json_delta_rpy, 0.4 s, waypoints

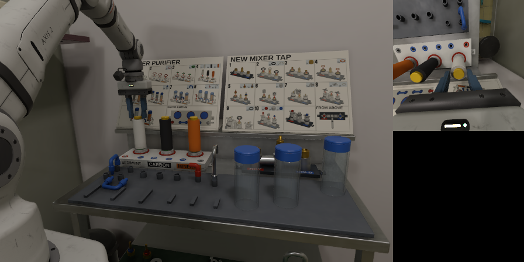R 706 178 172, 0 0 -100, -9 100 0, 40. Camera -92 -338 343, 91 33 -25, 33 -94 -4

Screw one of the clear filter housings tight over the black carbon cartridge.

{"arm": {"position": {"x": -10.0, "y": -18.3, "z": 22.4}, "rotation": {"roll": 0.2, "pitch": 0.2, "yaw": 0.1}}}
